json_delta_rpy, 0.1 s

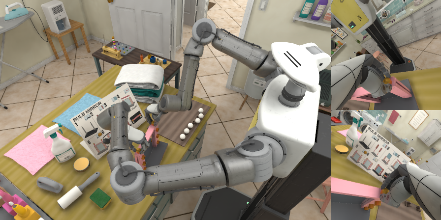R 595 52 233, 0 0 -100, 98 -20 0, 14, tips 16 35 134, 26 62 134, 7 69 135, -11 45 61. L 565 235 232, 0 -1 -100, 90 43 -1, 16, tips 16 -35 133, 25 -66 135, 6 -68 134, -11 -45 61. Base. Camera 158 669 1120, 35 -60 -72, -87 -50 -1

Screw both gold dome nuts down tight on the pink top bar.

{"right": {"grip": 0.00, "thumb": {"thumb_x": -0.9, "thumb_y": -5.5, "thumb_z": 2.2}, "middle": {"middle_x": -0.1, "middle_y": 3.4, "middle_z": 1.3}}, "left": {"grip": 0.01, "thumb": {"thumb_x": -1.0, "thumb_y": 5.0, "thumb_z": 3.0}, "index": {"index_x": 0.8, "index_y": -3.2, "index_z": 0.7}, "middle": {"middle_x": 0.3, "middle_y": -2.3, "middle_z": 0.8}}}
